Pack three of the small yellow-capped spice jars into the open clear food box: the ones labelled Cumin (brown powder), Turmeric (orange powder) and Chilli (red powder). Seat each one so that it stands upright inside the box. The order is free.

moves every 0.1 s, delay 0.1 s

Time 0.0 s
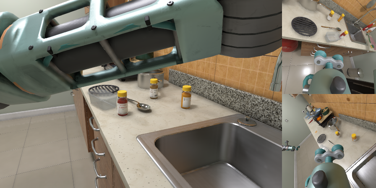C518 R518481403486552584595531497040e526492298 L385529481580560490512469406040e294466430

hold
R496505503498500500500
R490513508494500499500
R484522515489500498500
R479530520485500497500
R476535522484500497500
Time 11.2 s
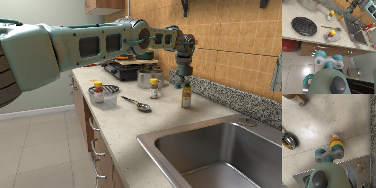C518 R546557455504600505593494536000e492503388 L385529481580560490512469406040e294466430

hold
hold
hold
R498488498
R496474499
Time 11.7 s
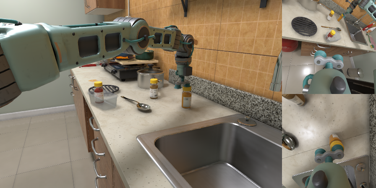C518 R546557455506600505593493536000e492503388 L385529481580560490512469406040e294466430

R489462499499500503500
R480456498
R469457498498499504500
R461462499
R455471501
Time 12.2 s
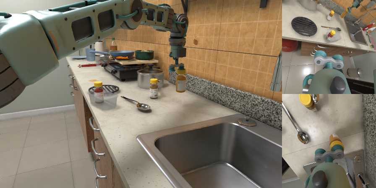C518 R536537456504600505593494536000e487486387 L385529481580560490512469406040e294466430

R451478501498500503500
R449486501
R448490501498500504500
R447494501
R447497501498500504500
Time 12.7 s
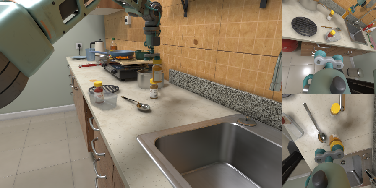C518 R509527457503600504593495536000e475466384 L385529481580560490512469406040e294466430

R446499501
R447499502498500504500
R447499502
R447500501498500503500
R447500501498499503500
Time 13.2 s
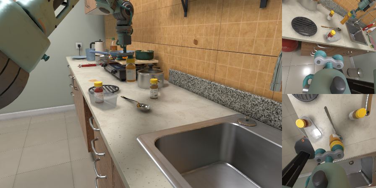C518 R480527458502600502593497536000e465458382 L385529481580560490512469406040e294466430

R448500502498499504500
R451500502498500504500
R454500501
R462500501
R473499501498500504500
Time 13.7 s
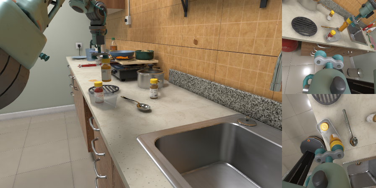C518 R453527459501600501593499536000e455456383 L385529481580560490512469406040e294466430

R487499500
R497500500499500503500
R500500499499500503500
R500500499499500504500
hold
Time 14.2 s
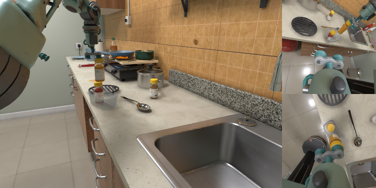C518 R448527460500600500593500536000e451457384 L385529481580560490512469406040e294466430

hold
R501507500498500503500
R502516500
R501525500498499502500
R501531500e505509506
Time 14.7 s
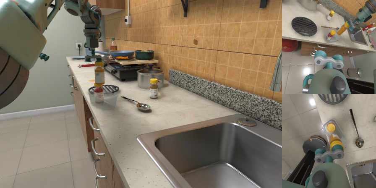C518 R448531460499600499593501536000e453458385 L385529481580560490512469406040e294466430

R500534499e506510507
R499533499e510514509
R500530499e511515509
R501527499e509514508
R500522499e507513507
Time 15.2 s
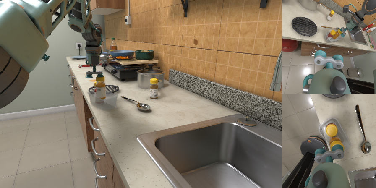C518 R448549460499600498593501537000e456464389 L385529481580560490512469406040e294466430

R499517499e506512507
R499513499e505509505
R500509500500500500530e504507503
R500505500e503505502
hold
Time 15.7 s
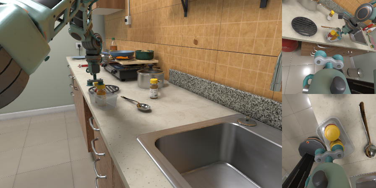C518 R448557460502600499593499537000e457469392 L385529481580560490512469406040e294466430

hold
hold
hold
R500500499
hold
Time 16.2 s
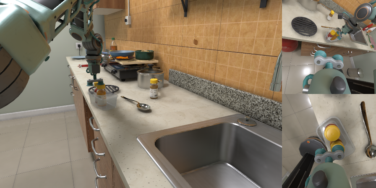C518 R448557460500600498593501537040e458470392 L385529481580560490512469406040e294466430

hold
hold
R505488502
R512476505501499500500
R526473509503496498500
R539477513505493497500
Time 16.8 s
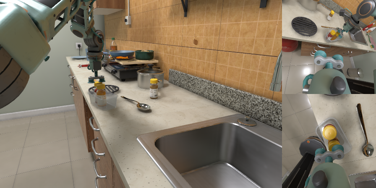C518 R450552461500600499593501537040e458468391 L385529481580560490512469406040e294466430

R548483517506491497500
R551490519506491497500
R552494519506492496500
R552496519506492496500
R552499519506492496500
